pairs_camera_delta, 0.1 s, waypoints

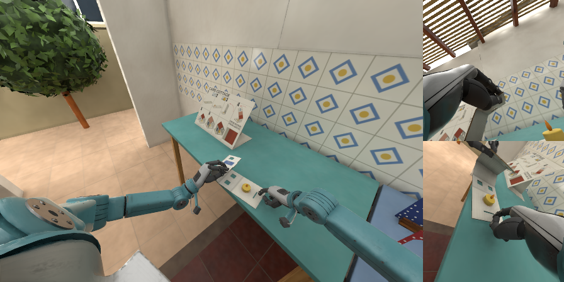R 239 264 567, 0 79 61, -24 -59 77, 0, tips 32 78 95, 29 110 121, 6 40 64. L 57 118 594, 92 -11 38, -4 93 36, 0, tips 16 -37 124, 24 -49 125, 6 -49 125. Base. Head 31 37. Camera 1410, 0 -80 -60

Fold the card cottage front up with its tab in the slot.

R: position x=+0 y=+4 z=+2 rotation rx=-0.9 ry=-0.2 rz=-0.4 thumb thumb_x=+0 thumb_y=+0 thumb_z=+0 index index_x=+0 index_y=-4 index_z=+1 middle middle_x=+0 middle_y=-1 middle_z=+0 | L: position x=+2 y=+4 z=+2 rotation rx=+2.2 ry=-1.8 rz=+2.4 grip=+1 thumb thumb_x=+5 thumb_y=-38 thumb_z=-20 index index_x=-6 index_y=+19 index_z=-9 middle middle_x=-2 middle_y=+15 middle_z=-10 | base forward=+0 left=-1 turn_left=+0.0 | head pan=-0.5 tilt=+0.1
